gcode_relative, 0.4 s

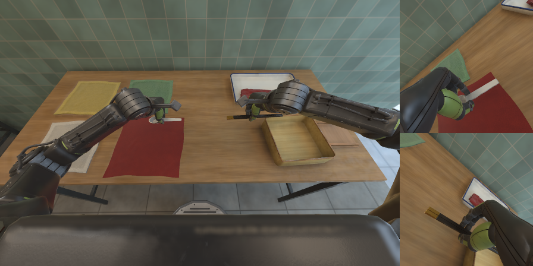R 457 -199 141, 1 -1 -100, 100 2 1, 10, tips 15 34 125, 23 59 125, 7 60 125, -10 43 56, -22 41 51. L 460 150 119, 1 -1 -100, -100 0 -1, 3, tips 15 -34 123, 16 -60 125, 7 -45 63, -10 -43 56, -22 -42 51. Base. Head 0 57. Camera 93 0 585, 54 0 -84, 0 -100 0

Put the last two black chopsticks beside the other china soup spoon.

T1 G91 G1 X0.0 Y0.0 Z0.0 A0.0 B0.0 C0.0 S0.0
T2 G91 G1 X0.0 Y0.0 Z0.0 A0.0 B0.0 C0.0 S0.0
M100 (base) -4.5 16.6 0.1
